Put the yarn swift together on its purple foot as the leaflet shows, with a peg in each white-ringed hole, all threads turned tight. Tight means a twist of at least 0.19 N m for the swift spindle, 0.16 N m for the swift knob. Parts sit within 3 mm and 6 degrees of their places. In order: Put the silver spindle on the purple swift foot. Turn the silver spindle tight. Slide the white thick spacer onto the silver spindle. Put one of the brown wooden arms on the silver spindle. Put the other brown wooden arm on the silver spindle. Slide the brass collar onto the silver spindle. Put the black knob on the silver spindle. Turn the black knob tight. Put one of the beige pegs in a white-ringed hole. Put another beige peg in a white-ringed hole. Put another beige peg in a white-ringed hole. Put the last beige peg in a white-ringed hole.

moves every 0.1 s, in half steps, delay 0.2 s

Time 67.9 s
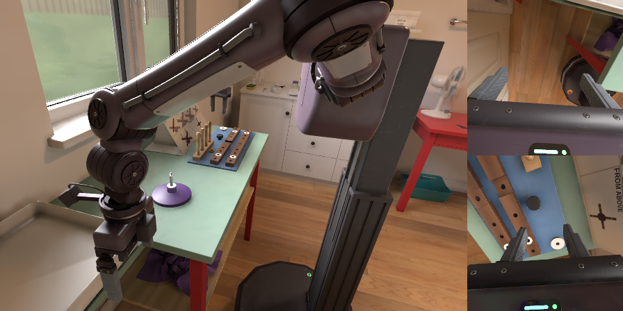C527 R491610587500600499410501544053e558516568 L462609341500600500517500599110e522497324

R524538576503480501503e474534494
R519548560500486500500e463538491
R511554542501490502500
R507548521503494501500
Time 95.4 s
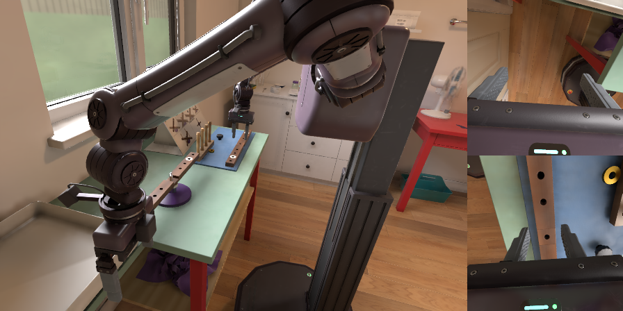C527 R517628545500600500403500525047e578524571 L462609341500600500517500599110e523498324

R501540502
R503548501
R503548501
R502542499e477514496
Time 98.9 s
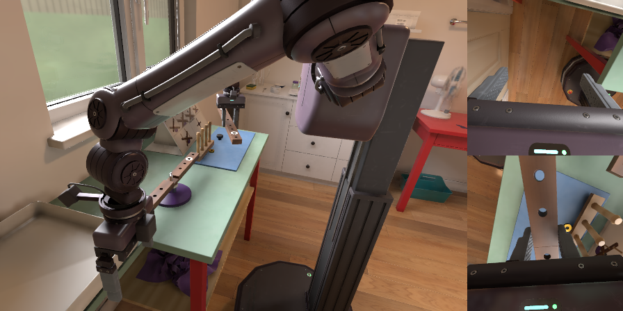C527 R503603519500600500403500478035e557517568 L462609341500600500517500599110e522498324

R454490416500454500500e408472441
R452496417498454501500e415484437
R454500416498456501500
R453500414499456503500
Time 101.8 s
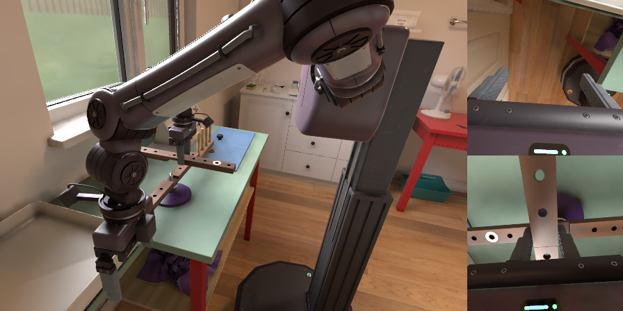C527 R467613452501600500474500403035e504513509 L462609341500600500517500599110e523498324

R502542499
R502534504
R504524503
R503516501
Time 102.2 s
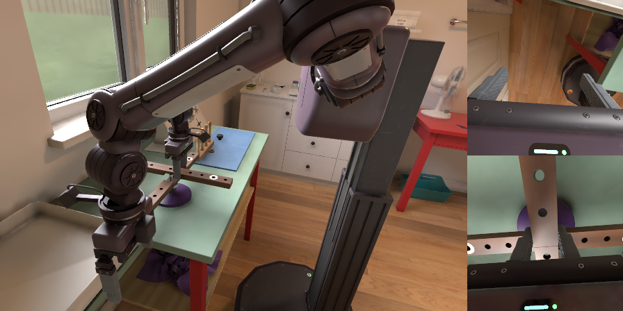C527 R465623447500600500474500403035e503519502 L462609341500600500517500599110e523498324

R502506499
R503500501
hold
hold
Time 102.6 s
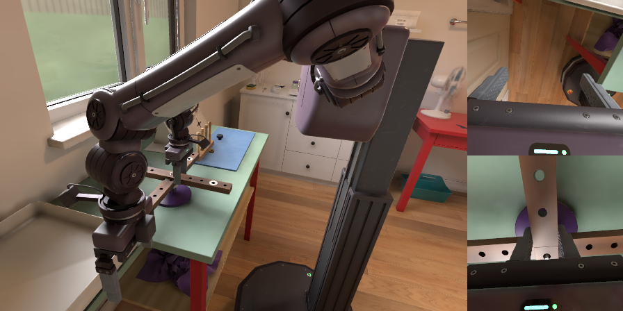C527 R465627447500600500474500403035e503522501 L462609341500600500517500599110e523498324

R504506503
R504514503
R503514501
R501510502500500500511
R502506504
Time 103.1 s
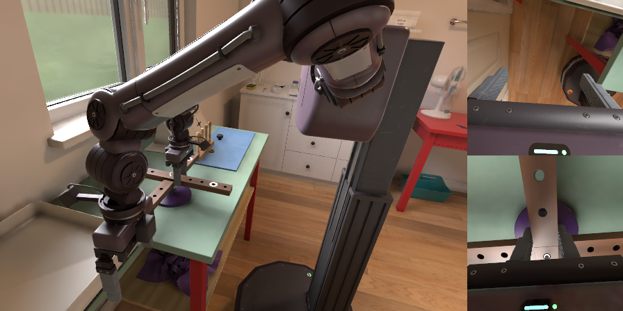C527 R465629447500600500474500403035e503523501 L462609341500600500517500599110e523498324

R504500503
hold
hold
hold
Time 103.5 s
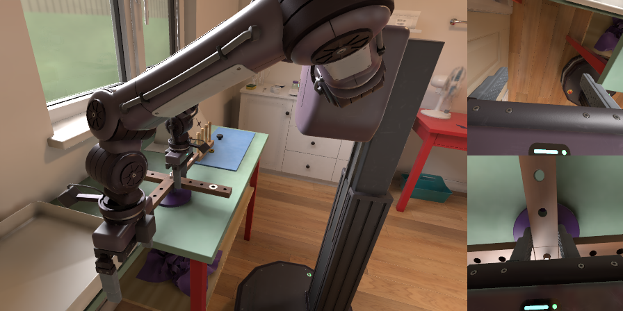C527 R465631447500600500474500403041e503524500 L462609341500600500517500599110e523498324

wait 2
R503480501
R504460503
R508440510
R517428518e506450527
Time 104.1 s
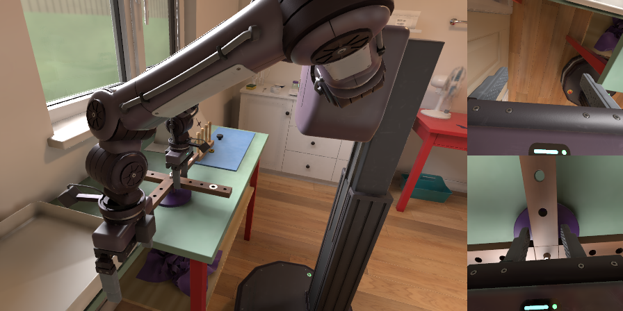C527 R465629447500600500474500403046e503523501 L462609341500600500517500599110e523498324

R532436542501500502500
R547456561501500502500
R552480578501500502500
R551498588502500504497
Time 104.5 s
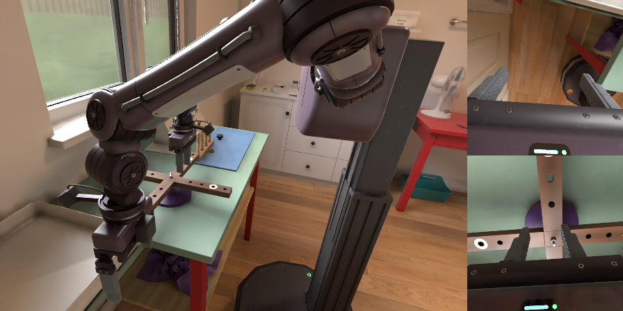C527 R470614453499600500474500403046e505512514 L462609341500600500517500599110e523498324

R547504593
R540504594501500502500
R534504595500500504500e548492579
R532504599e554490573
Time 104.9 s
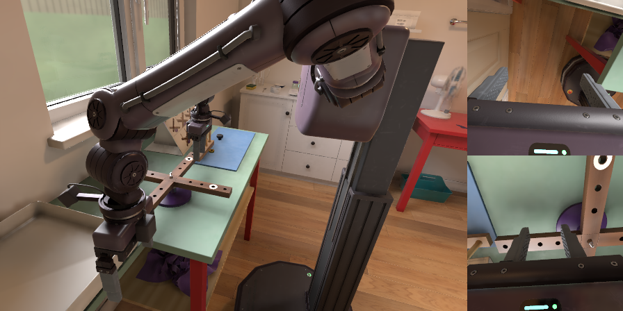C527 R480613473496600501474500403046e514510534 L462609341500600500517500599110e523498324

R528502601502500504500
R524502601502500504500
R519504601502500504500e573516570
R515504601502500504500e577524565
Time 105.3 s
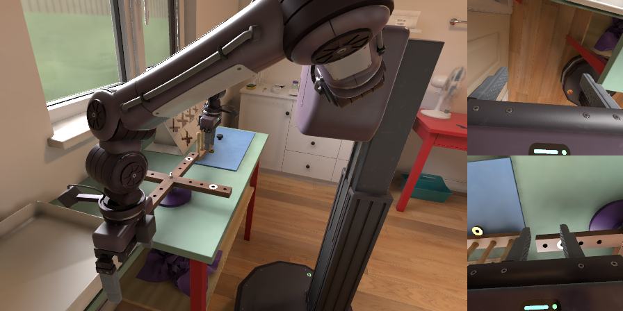C527 R487614495493600502474500403043e528509550 L462609341500600500517500599110e523498324

R509504603502500504497e576530554
R502504604502500504500e569526542
R496510600502500504500
R488518591
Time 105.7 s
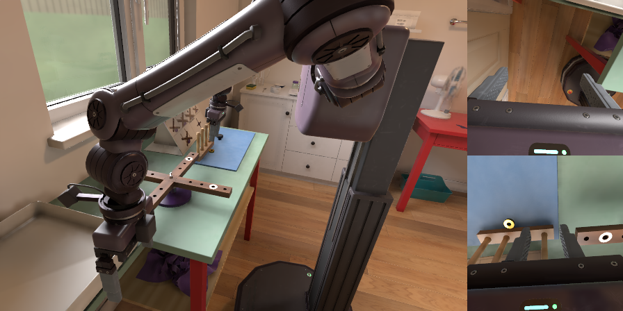C527 R489615515490600502475500403043e541513561 L462609341500600500517500599110e523498324

R490536569501500502500e519530510
R493552545
R498550522501500502500
R498536505
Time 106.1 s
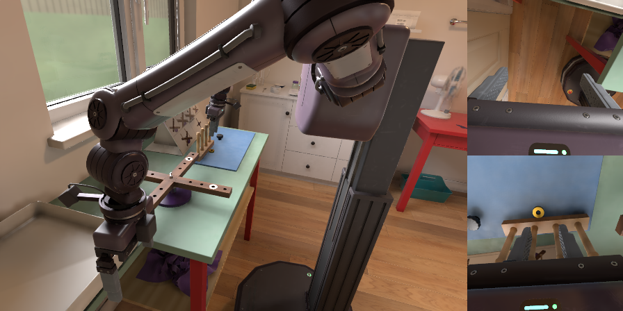C527 R486620534489599503475500403040e552518566 L462609341500600500517500599110e523498324

R502518499
hold
hold
hold
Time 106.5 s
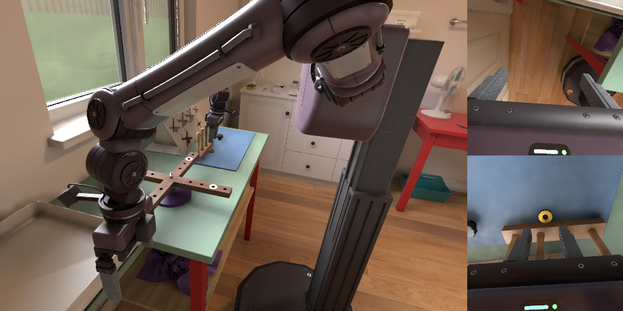C527 R486629537488599503475500403040e550522566 L462609341500600500517500599110e523498324

hold
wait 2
R500498500
hold
R502498499
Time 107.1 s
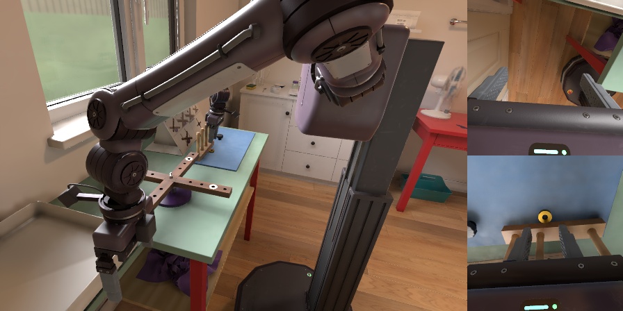C527 R486629537488599503475500403040e550522566 L462609341500600500517500599110e523498324

hold
hold
R503518501
R504538500
R504546500
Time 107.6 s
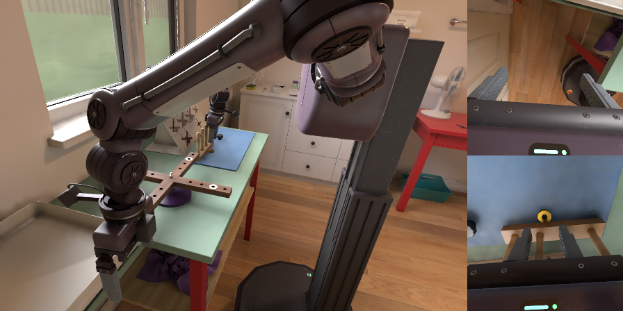C527 R486630537488599503475500403040e550522566 L462609341500600500517500599110e523498324

R503546501
R504540500
R503532501e493526495
R502516499
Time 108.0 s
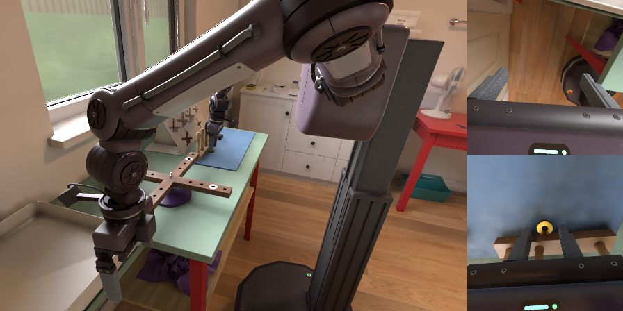C527 R486640537489599503475500403040e547526564 L462609341500600500517500599110e523498324

hold
hold
R503500501500500500460
hold
hold
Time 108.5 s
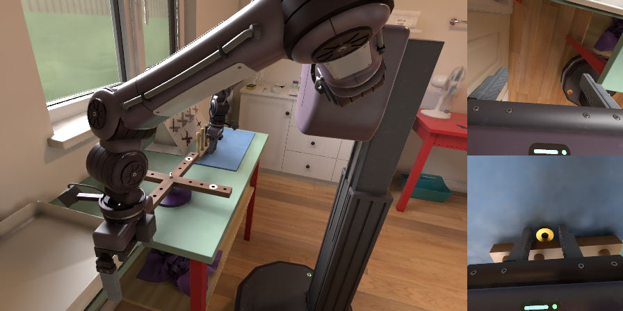C527 R486643537488599503475500403040e547529564 L462609341500600500517500599110e523498324

hold
hold
hold
hold
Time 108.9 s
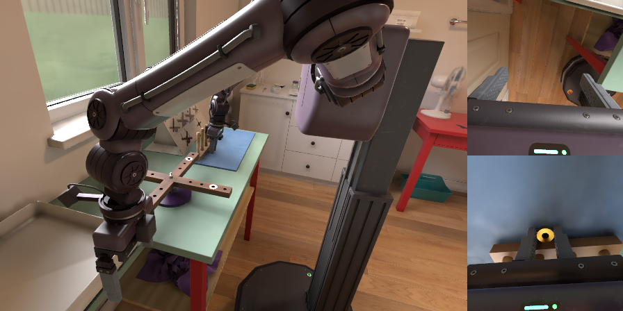C527 R486643537488599503475500403025e547529564 L462609341500600500517500599110e523498324

hold
R500480500
R500458500
R503440496
R505432493
R505426479
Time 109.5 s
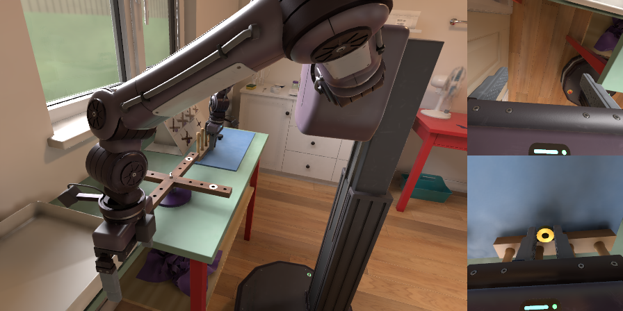C527 R486635536488599503475500403025e550526566 L462609341500600500517500599110e523498324

R505428463
R506442440e479478491 Le495500503
R507458416e455482481
R502470403e439488472
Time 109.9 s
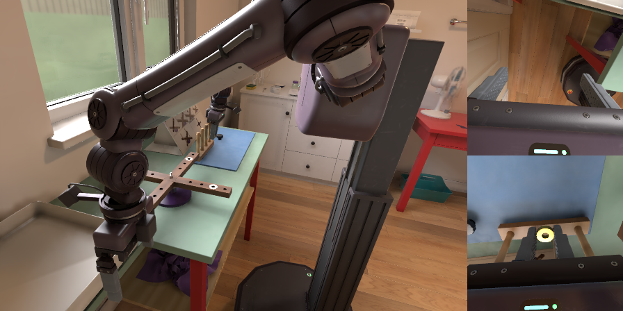C527 R487620528488599503475500403025e550521566 L462609341500600500517500599110e523498324

R494476398e430490463
R488478399 Le492494507
R480478401
R476480402
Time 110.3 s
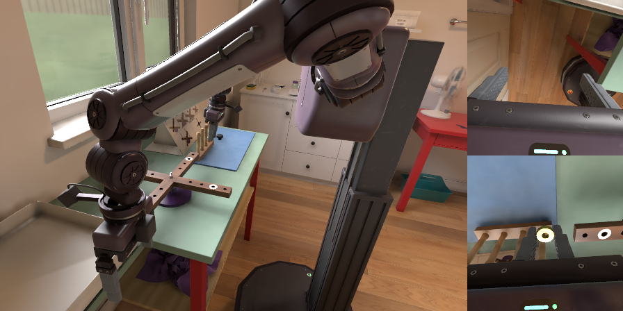C527 R486614506488599503475500403025e535518558 L462609341500600500517500599110e523498324

R473480401
R468476401e429480420
R466478405e436472412
R461478408e446480414
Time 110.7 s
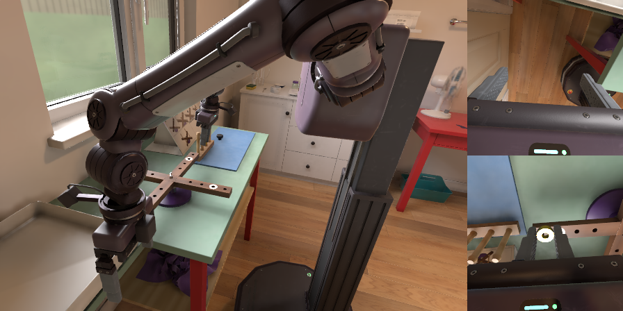C527 R479609483489599503475500403025e519515542 L462609341500600500517500599110e522497324

R457478410e453474407
R448478414e460474403
R445482421e468480401
R444494428e476488406
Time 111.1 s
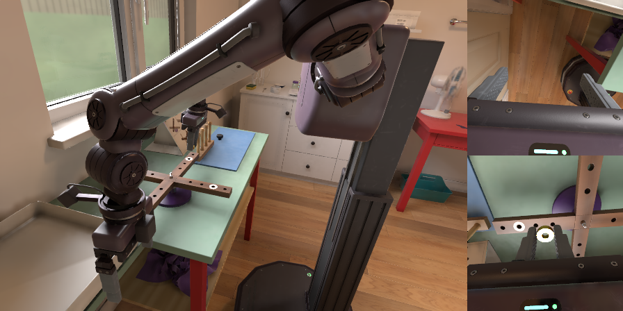C527 R469605462489599504475501403025e508510521 L462609341500600500517500599110e523497324

R448506439e481504417
R469522465
R489528488
R500518500
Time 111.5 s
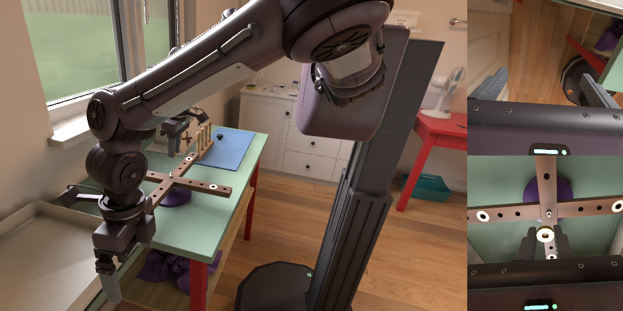C527 R458606449489599504475501403025e504510504 L462609341500600500517500599110e523497324

hold
R504498503
hold
R501500502
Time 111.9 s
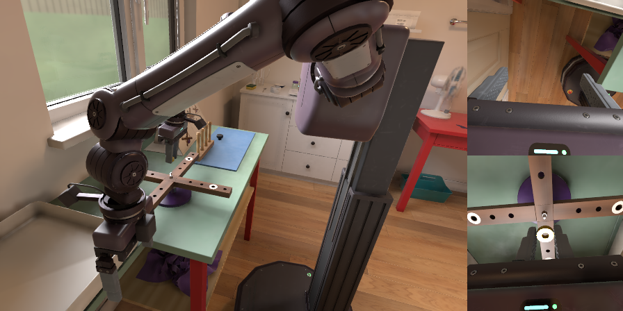C527 R458609449488599503475500403025e504511504 L462609341500600500517500599110e523497324

R502516504
R504534503
R504546503
R504548503
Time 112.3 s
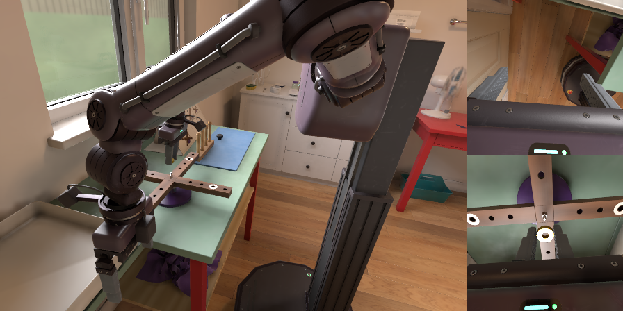C527 R457613449488599503475500403025e503514503 L462609341500600500517500599110e523497324

R502542504
R503532501
R503524501
R503516501
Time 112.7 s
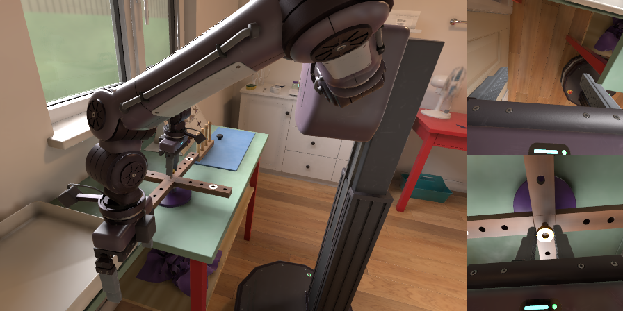C527 R458623449489599503475500403025e503519502 L462609341500600500517500599110e523497324

hold
hold
R502498504
hold
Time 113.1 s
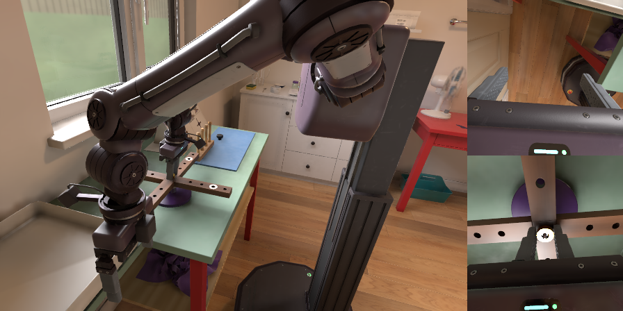C527 R458625449488599503475500403025e503521501 L462609341500600500517500599110e523497324

hold
hold
hold
R504498503
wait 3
R504502503
R504506503500500500515
hold
hold
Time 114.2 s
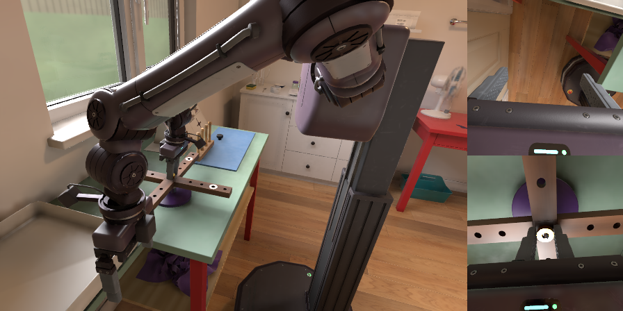C527 R458626449488599503475500403025e503521501 L462609341500600500517500599110e523497324

hold
hold
hold
hold
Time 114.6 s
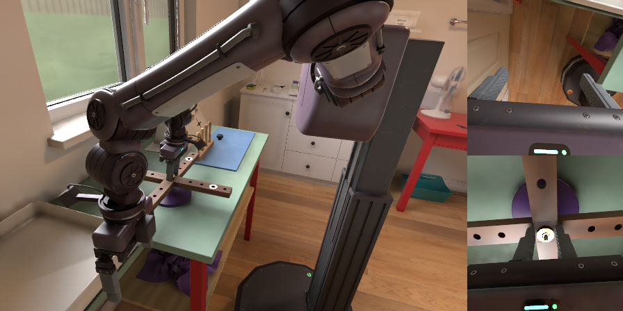C527 R458626449488599503475500403040e503521501 L462609341500600500517500599110e523497324

hold
R503480501
R502458504
R508438518500506500500
R515428540500512500500e510454543
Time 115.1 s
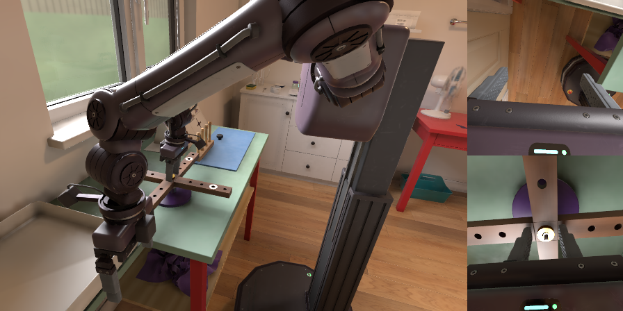C527 R458623449488599503475500403040e503519502 L462609341500600500517500599110e523497324

R521438566499520498500e516458562
R528456588498526496500
R531470597498530496500
R531476602498532496503
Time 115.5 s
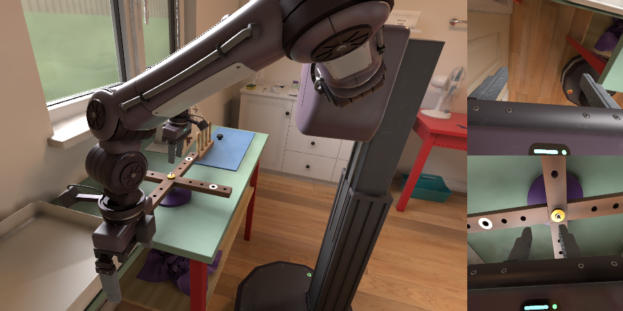C527 R461610460489599504464500407040e507510517 L462609341500600500517500599110e523497324

R533480601499532498500
R533484601499532498500
R534490603498532496500e548494570
R533494605498532496504e551494563
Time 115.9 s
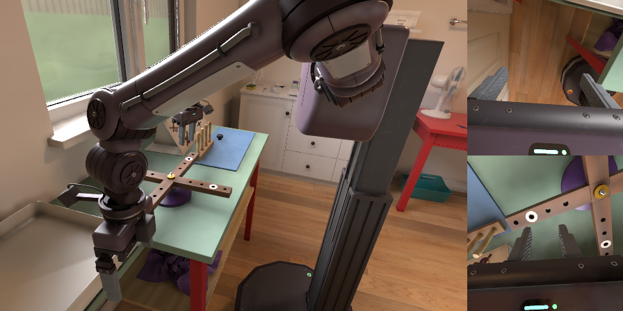C527 R467604482492600505442499419040e516509536 L462609341500600500517500599110e523497324

R532496603499532498500
R532498603499532498500
R532498603498532496500
R534498603498532496500
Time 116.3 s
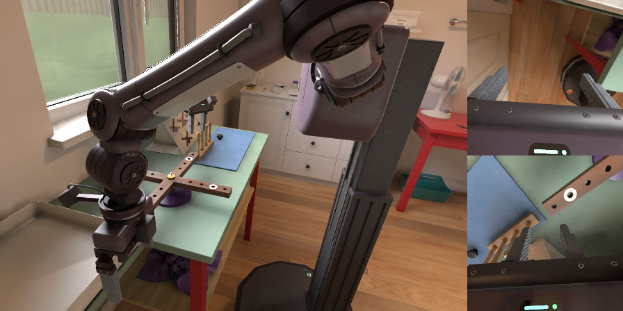C527 R474603505495600505423499436044e529508552 L462609341500600500517500599110e523497324

R534500603499532498500
R532500603497532499503e560504535
R531500602497532499500
R531502602497532499500
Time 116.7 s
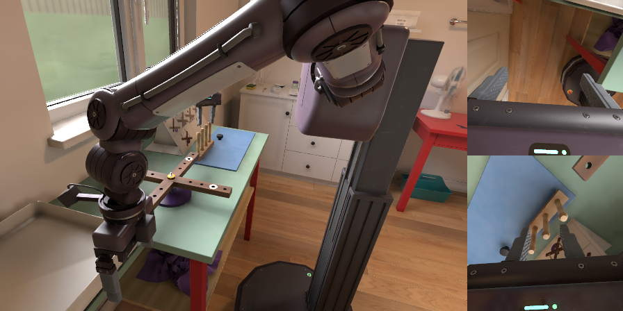C527 R481603528498600504410500457044e544510562 L462609341500600500517500599110e523497324

R532504603497532499500
R531506602499532498500
R531510597499532498500
R531518593498530501500
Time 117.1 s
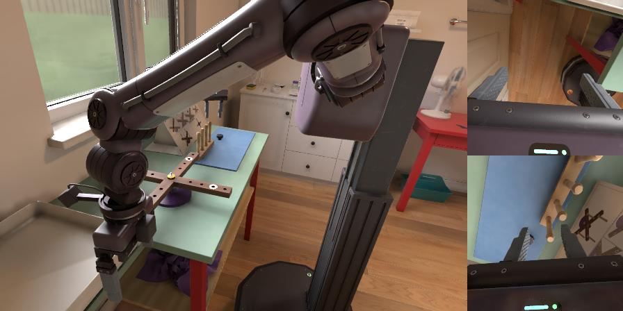C527 R487604552499600502402500481047e557514568 L462609341500600500517500599110e522497324

R525536578498524501500
R519554560500518500500
R511564537500512500500e485510497
R506566519500506500500
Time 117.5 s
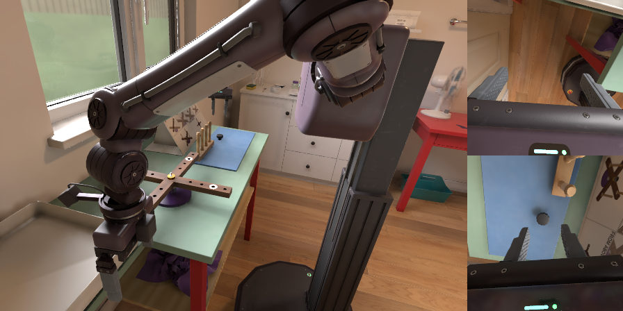C527 R492609569500600500400500500047e563517569 L462609341500600500517500599110e522497324

R503554505
R504538498
R502518499e493514499 Le493500504
hold
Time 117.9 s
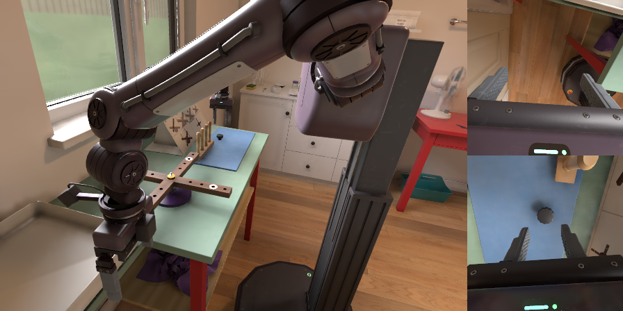C527 R494623575500600500400500506047e560520569 L462609341500600500517500599110e522497324

hold
hold
hold
hold
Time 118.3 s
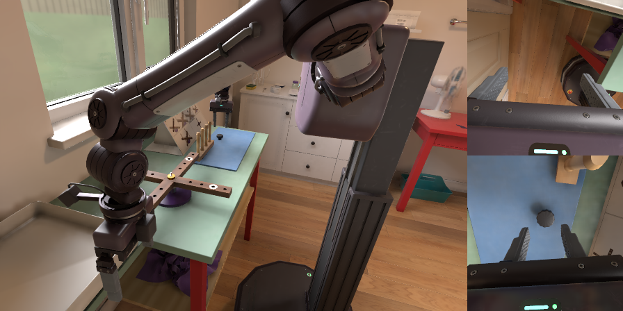C527 R494626575500600500400500506047e560522569 L462609341500600500517500599110e522497324

R501500497
hold
R501498497
hold
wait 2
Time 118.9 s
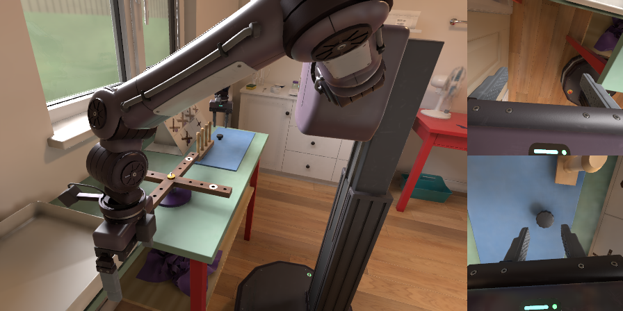C527 R493626574500600500400500506047e559522569 L462609341500600500517500599110e522497324

R504520498500498500500
R504540498500494500500
R503548501500494500500
R502548499501496502500
R502544499
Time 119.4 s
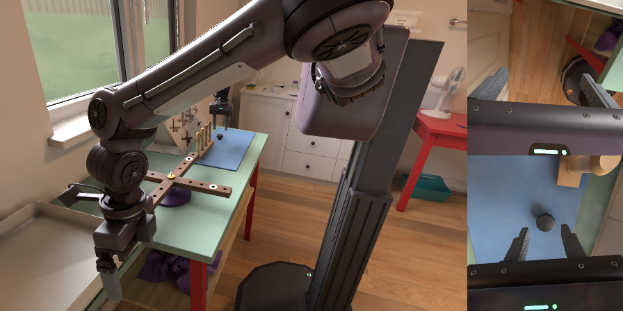C527 R494632574500600500400500503047e556524568 L462609341500600500517500599110e522497324

R502532499
R503516501
hold
R502498499
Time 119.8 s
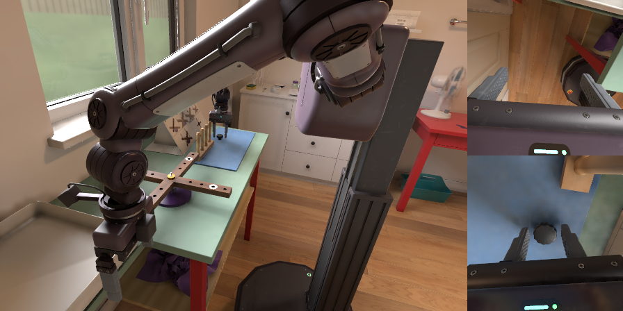C527 R493640574500600500400500502047e554527567 L462609341500600500517500599110e522497324

R502498499500500500460
R502498499500500500460
R502498499500500500460
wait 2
R502498499500500500463
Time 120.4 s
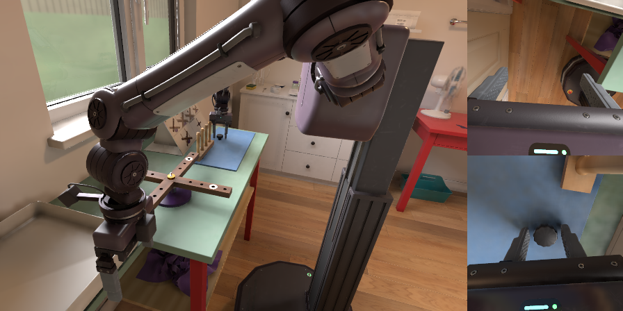C527 R494641574500600500400500502045e554527567 L462609341500600500517500599110e522497324

hold
hold
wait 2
R502480499
R502458499
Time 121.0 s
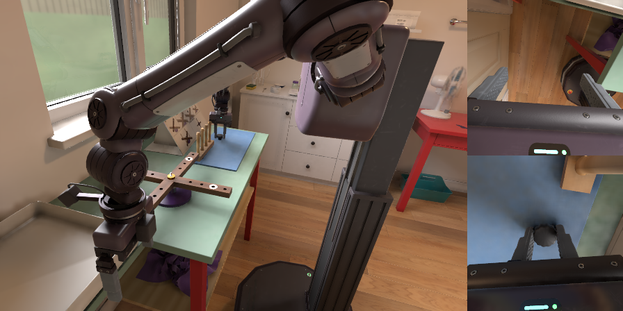C527 R494641574500600500400500502032e554527567 L462609341500600500517500599110e522497324

R502442499500498500500
R503432496500496500500
R499426489500492500500
R497426481500484500500e510472501
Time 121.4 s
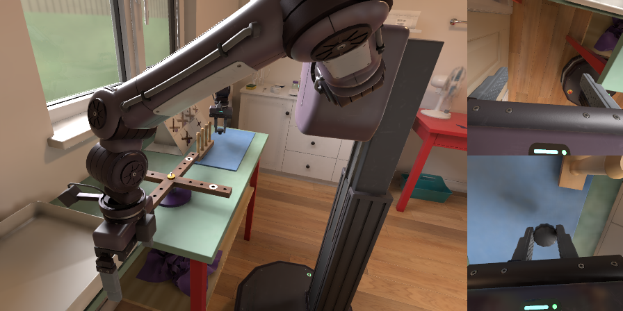C527 R494631574500600500400500501032e557524568 L462609341500600500517500599110e522497324

R493426470499474498500
R490426457499464498500
R485432440500450500500
R480438426500438500500
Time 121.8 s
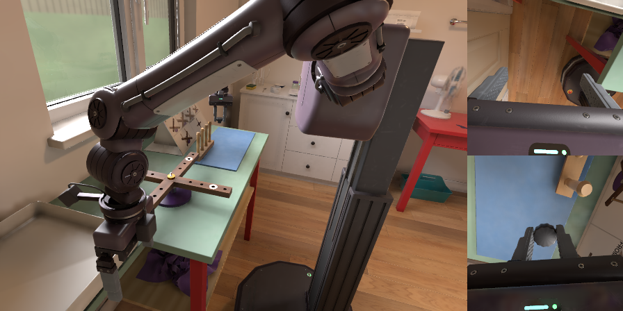C527 R492614569500600500401500485032e561519569 L462609341500600500517500599110e522497324

R476448415500426500500
R474460407500420500500
R472470404500418500500e445472478
R474476403499416498500
